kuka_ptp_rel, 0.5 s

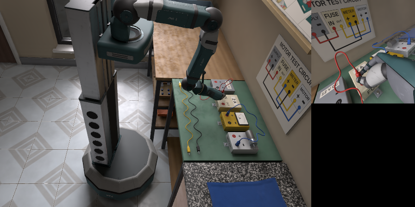R joints -12 86 104 -76 72, 572 144 878, 52 69 -50, 79 -61 -2, 0, tips 16 36 124, 16 57 125, 7 45 63. Torso joints 860. Base. Camera 303 -863 1762, -7 68 -73, 98 19 8

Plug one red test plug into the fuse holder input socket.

PTP_REL {A1 0.14, A2 0.73, A3 -0.92, A4 0.19, A5 -0.06}
